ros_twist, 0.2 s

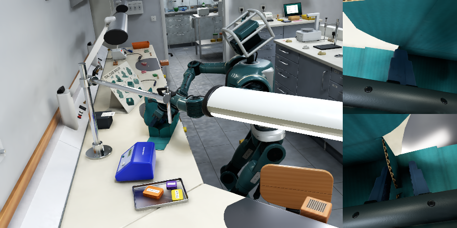R 542 -99 898, 62 -7 -78, -13 -99 -1, 30. L 581 82 957, 57 -11 -81, -20 -98 -2, 0. Base. Camera 299 1735 1715, 9 -92 -39, -99 -6 -8

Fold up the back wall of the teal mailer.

right_twist: {linear: {x: 0.030, y: -0.005, z: 0.002}, angular: {x: 0.00, y: 0.00, z: 0.00}}
right_gripper: {position: 0.030}
left_twist: {linear: {x: 0.000, y: 0.000, z: 0.000}, angular: {x: 0.00, y: 0.00, z: 0.00}}
left_gripper: {position: 0.000}
cmd_vel: {linear: {x: 0.000, y: 0.000}, angular: {z: 0.00}}
